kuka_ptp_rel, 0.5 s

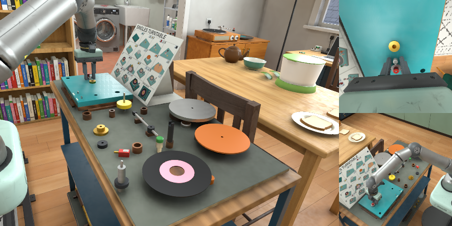R joints -27 55 42 74 -37 65 -19, 450 483 866, 0 0 -100, -100 0 0, 24. Torso joints 470. Base. Camera 155 -609 1249, 51 74 -44, 85 -53 8

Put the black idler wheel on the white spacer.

PTP_REL {A1 6.40, A2 -11.10, A3 -0.19, A4 11.83, A5 5.08, A6 0.58, A7 6.85}
